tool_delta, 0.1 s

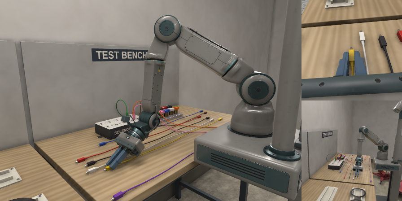R -142 362 662, -60 55 -58, -70 -1 72, 11. Base. Camera 377, 0 20 98, 100 1 0

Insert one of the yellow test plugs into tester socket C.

R509503487500495498489 B500500500
